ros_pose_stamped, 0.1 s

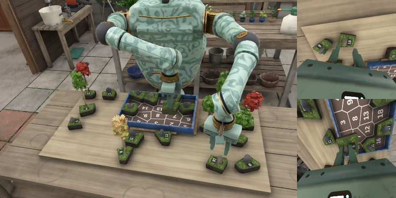R 452 80 160, 1 -1 -100, -100 0 -1, 14. L 628 284 117, 0 0 -100, -35 -94 0, 40. Base. Camera 1210 227 794, -75 -24 -62, -24 97 -9
right_pose: {position: {x: 0.4519, y: 0.0802, z: 0.1597}, orientation: {x: 0.707, y: -0.707, z: 0.006, w: 0.002}}
right_gripper: {position: 0.0142}
left_pose: {position: {x: 0.6284, y: 0.2840, z: 0.1172}, orientation: {x: -0.984, y: 0.178, z: -0.002, w: 0.001}}
left_gripper: {position: 0.0397}
base: {forward: 0.0000, left: 0.0000, turn_left: 0.000}

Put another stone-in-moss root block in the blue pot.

right_pose: {position: {x: 0.4521, y: 0.0799, z: 0.1600}, orientation: {x: 0.707, y: -0.707, z: 0.006, w: 0.001}}
right_gripper: {position: 0.0000}
left_pose: {position: {x: 0.6355, y: 0.2894, z: 0.1145}, orientation: {x: -0.984, y: 0.177, z: -0.006, w: 0.005}}
base: {forward: -0.0001, left: -0.0002, turn_left: 0.000}
